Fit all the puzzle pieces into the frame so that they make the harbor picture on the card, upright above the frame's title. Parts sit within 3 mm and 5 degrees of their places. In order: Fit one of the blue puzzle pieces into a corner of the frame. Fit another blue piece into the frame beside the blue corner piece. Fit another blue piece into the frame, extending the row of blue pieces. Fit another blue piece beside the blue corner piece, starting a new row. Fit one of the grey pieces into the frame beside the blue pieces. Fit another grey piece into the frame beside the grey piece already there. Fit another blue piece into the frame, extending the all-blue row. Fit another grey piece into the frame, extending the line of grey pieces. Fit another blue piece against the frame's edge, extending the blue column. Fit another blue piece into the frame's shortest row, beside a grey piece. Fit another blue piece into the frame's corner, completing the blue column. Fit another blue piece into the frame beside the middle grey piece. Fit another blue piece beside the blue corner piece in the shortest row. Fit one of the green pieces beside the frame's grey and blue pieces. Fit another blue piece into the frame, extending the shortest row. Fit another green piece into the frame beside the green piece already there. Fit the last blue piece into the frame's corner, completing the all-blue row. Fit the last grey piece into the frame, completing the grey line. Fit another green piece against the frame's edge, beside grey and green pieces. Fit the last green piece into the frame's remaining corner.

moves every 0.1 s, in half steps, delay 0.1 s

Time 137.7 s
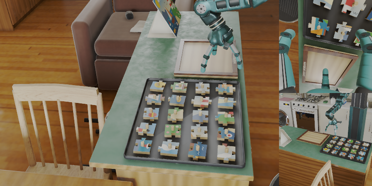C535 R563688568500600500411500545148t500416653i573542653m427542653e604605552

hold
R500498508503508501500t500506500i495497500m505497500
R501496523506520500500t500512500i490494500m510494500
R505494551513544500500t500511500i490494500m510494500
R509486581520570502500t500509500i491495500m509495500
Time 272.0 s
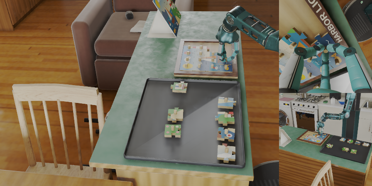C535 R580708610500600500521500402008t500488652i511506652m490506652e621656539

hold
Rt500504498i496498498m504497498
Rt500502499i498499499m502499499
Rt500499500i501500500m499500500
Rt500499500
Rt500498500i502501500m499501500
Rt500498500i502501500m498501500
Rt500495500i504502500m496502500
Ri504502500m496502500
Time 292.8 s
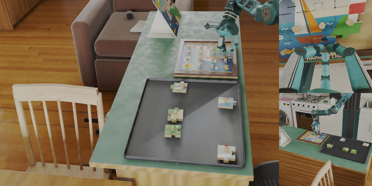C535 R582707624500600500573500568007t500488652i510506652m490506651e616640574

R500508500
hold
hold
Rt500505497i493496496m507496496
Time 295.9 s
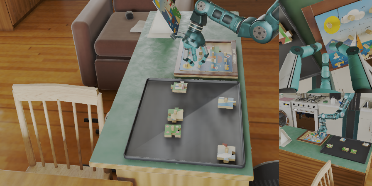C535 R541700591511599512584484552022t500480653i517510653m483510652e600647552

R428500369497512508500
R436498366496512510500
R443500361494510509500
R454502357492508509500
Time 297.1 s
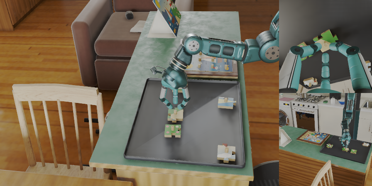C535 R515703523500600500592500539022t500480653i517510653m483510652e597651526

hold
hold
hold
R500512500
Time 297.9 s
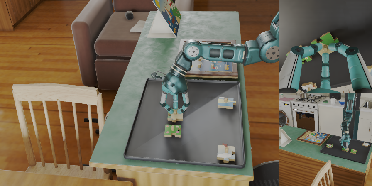C535 R515709523500600500592500539017t500483652i514508652m485508652e597651526

hold
Rt500504500i496498500m504498500
Rt500502499i497498499m502499499
Rt500505498i493496497m506496497
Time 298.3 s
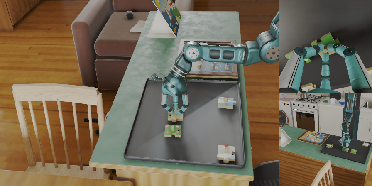C535 R515710523500600500592500539010t500487653i512507653m488507652e597651526

Rt500508496i490494494m510494494
Ri490494494m510494494
R500498500
R500486500
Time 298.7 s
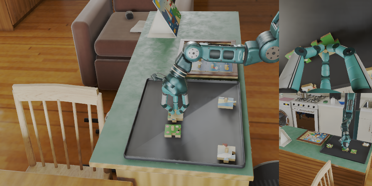C535 R515710523500600500592500539007t500488652i510506652m489506651e597651526

R500470500
R501456508
R500452524502500498500
R501462567505502497500
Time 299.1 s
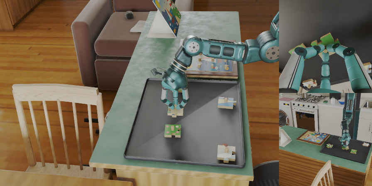C535 R515703524500600500592500539007t500488652i510506652m489506651e597651526

R505478608505504497500
R513490636505504497500
R521498645507502495500
R531500649507502495500
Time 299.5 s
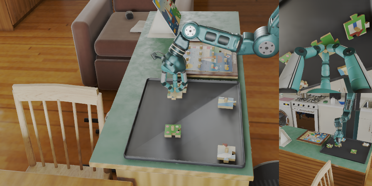C535 R517699548502600504593497537007t500488652i510506652m489506651e595650533

R539498646505502495500
R550498640505502497500
R557498637505502497500
R567500634503502496500
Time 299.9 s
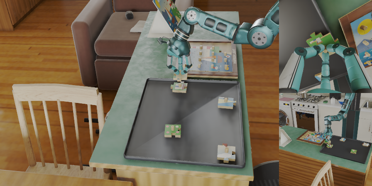C535 R526699578505600507593493535007t500488652i510506652m489506651e595647545

R574500631
R585502625500502498500
R592502620498502498500
R602502612496500499500
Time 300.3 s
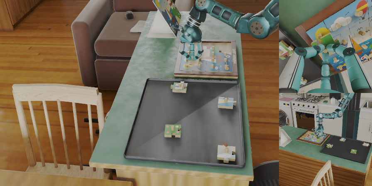C535 R543699606507600507594492534007t500488652i510506652m489506651e599644558

R606500606498500502500
R614500597497502504500
R620500588495502505500
R614500573493502507500
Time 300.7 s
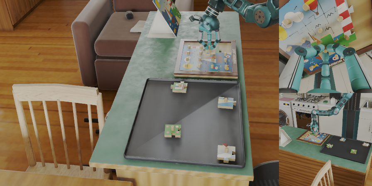C535 R566699628504600504594495534007t500488652i510506652m489506651e608640571

R598502556495500505500
R566510533497500504500
R534518516
R512520504
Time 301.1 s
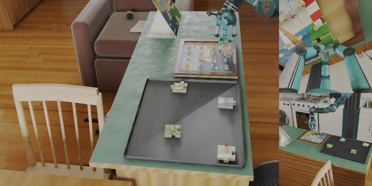C535 R584701638500600500594500533007t500488652i510506652m489506651e617636580

R502516502500500500500
hold
hold
hold
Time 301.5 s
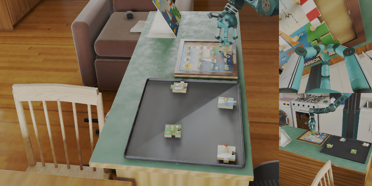C535 R585704639500600500594500533007t500488652i510506652m489506651e618635582

hold
hold
R498502498500498500500
R500506500
R500508500500498500500t500507496m508494495
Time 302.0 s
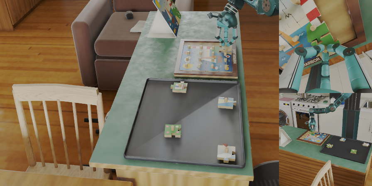C535 R585704639500600500594500534007t500488652i510506652m489506651e618635581

R500510500
R500512500
R500512500
R500510500
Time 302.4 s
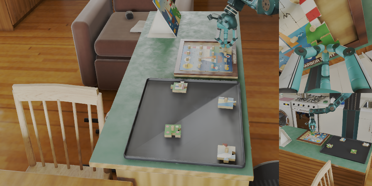C535 R585706639500600500594500535007t500489651i510506652m489506651e617634582

R500510500
R500508500
R500506500
R500502500
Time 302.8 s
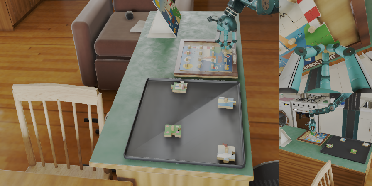C535 R585708639500600500594500535007t500489651i510506652m489506651e617633583

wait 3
Rt500506497i492495495m507495496
Rt500502499i497498498m503498499
Rt500499500i501500500m499500500
R500500500t500499500
Rt500498500i501501500m498501500
Rt500498500i502501500m498501500
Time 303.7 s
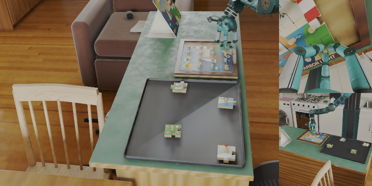C535 R585708639500600500594500535011t500487652i512507652m488507652e617633583

R500500500t500496500i504502500m496502500
Ri504502500
Rt500496500
Ri502501500
Rt500498501m499501501
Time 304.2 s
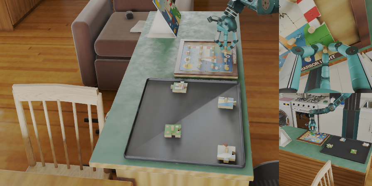C535 R585708639500600500594500535019t500482652i516509652m484509652e617633583

hold
R500498500i501501501
R500496500
R500494500
R500490500
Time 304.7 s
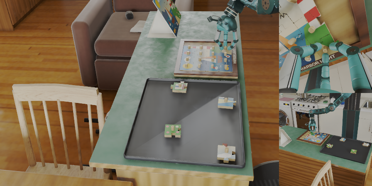C535 R585708639500600500594500535023t500481653i517510653m483510653e617633583

R500482498
R495474495
R484468489502498500500
R453476462506494501500
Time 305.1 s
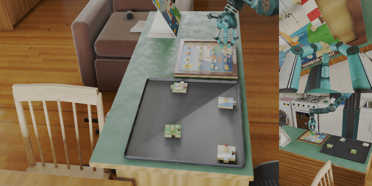C535 R584703638500600500594500535023t500481653i517510653m483510653e617635582

R422486431512488502500
R407496398512486502500
R408498378510486502500
R422500366506484503500
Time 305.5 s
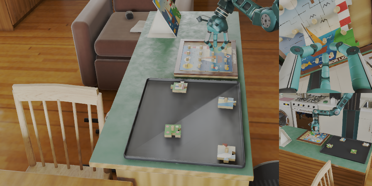C535 R568701622498600508591498542023t500481653i517510653m483510653e613644568

R437500362503484505500
R454500357500486502500
R467500351498486502500
R482500349496484501500
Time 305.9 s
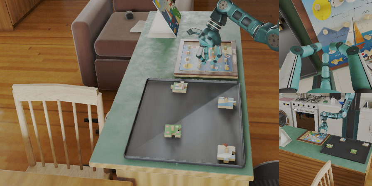C535 R556701592496599510585498552023t500481653i517510653m483510653e614653548

R496500347494484501500
R516500349492484499500
R532500351490484496500
R542500367491486494500
